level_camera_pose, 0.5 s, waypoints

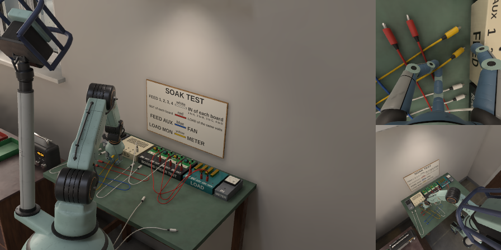R -342 1109 1765, -7 96 28, 96 -2 29, 45, tips 0 -7 146, 66 38 147, -6 4 146. Base. Camera 1131, 1 45 89, 100 -3 0
R415777691493596528596498529045t500500500i500500500m500500500 B500500500

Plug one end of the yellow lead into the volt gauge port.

R415776693503580559595479524043t500501500m501499499
